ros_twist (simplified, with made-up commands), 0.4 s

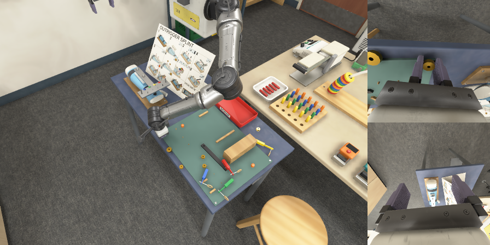R 380 -360 340, 0 0 -100, -100 -1 0, 94. L 520 322 17, -13 -13 -98, -13 -98 15, 25. Base. Camera 817 871 927, -38 -46 -80, -77 64 -1

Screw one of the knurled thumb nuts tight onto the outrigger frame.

right_twist: {linear: {x: 0.000, y: 0.000, z: 0.000}, angular: {x: 0.00, y: 0.00, z: 0.00}}
right_gripper: {position: 0.094}
left_twist: {linear: {x: -0.030, y: -0.095, z: 0.132}, angular: {x: 0.04, y: -0.04, z: 0.40}}
left_gripper: {position: 0.000}
cmd_vel: {linear: {x: 0.000, y: 0.000}, angular: {z: 0.000}}
